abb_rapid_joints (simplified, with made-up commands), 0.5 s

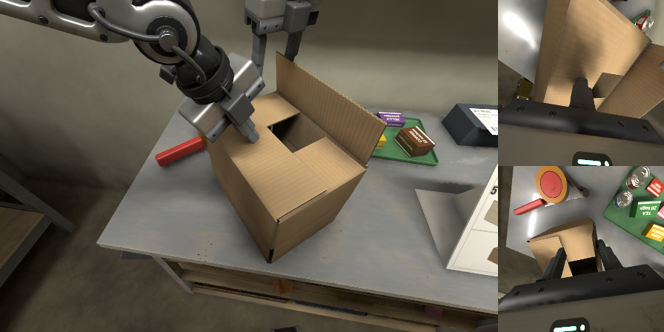R joints 106 24 -93 76 -78 92 28, 524 -100 1089, 7 6 -100, 40 -92 -3, 59. L joints 125 18 -121 110 -68 37 114, 404 -43 1030, 16 -43 -89, 52 -73 45, 0. Torso joints 424. Base. Head -6 50. Camera 116 -8 1293, 64 -7 -77, -11 -99 0
T_ROB_R: MoveAbsJ [106.3,24.2,-92.8,75.7,-77.6,91.9,28.4], v10, fine, tool0;
T_ROB_R: g_MoveTo 58.7;
T_ROB_L: MoveAbsJ [124.8,18.0,-120.7,110.1,-67.6,36.9,113.7], v10, fine, tool0;
T_ROB_L: g_MoveTo 0.0;
Set_torso [423.9];
Set_base [0.0,0.0,0.0];
Set_head [-6.3,50.1];

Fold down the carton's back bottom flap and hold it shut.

T_ROB_R: MoveAbsJ [105.6,21.6,-94.7,78.5,-77.2,88.6,33.1], v80, fine, tool0;
T_ROB_R: g_MoveTo 58.1;
T_ROB_L: MoveAbsJ [124.3,17.8,-120.8,109.9,-67.4,36.9,113.5], v10, fine, tool0;
Set_head [-6.1,49.9];
